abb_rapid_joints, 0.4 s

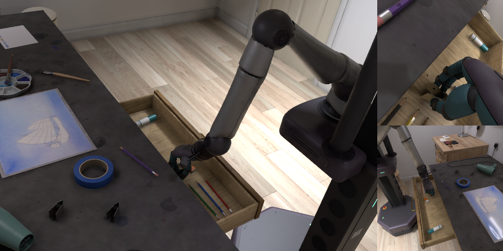R joints -73 60 3 104 84 -34 -27, 271 426 684, 0 0 -100, 98 21 0, 13, tips 15 33 124, 24 61 125, 7 60 125, -10 43 56, -22 42 51. Torso joints 638. Camera -483 997 1628, 62 -48 -62, -54 -84 11
MoveAbsJ [-73.0,60.0,2.5,104.2,83.6,-34.5,-27.0], vmax, fine, tool0;
g_MoveTo 12.8;
Set_thumb [15.0,32.8,124.2];
Set_index [23.9,61.4,125.2];
Set_middle [6.5,59.8,125.4];
Set_ring [-9.7,42.6,55.9];
Set_little [-21.9,41.9,51.1];
Set_torso [637.9];

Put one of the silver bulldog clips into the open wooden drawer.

MoveAbsJ [-73.0,61.1,2.4,103.7,82.7,-34.5,-25.8], vmax, fine, tool0;
g_MoveTo 22.2;
Set_thumb [14.8,26.8,124.5];
Set_index [24.0,67.0,125.4];
Set_middle [6.6,65.2,125.7];
Set_ring [-9.9,42.4,55.8];
Set_little [-21.3,41.1,51.8];
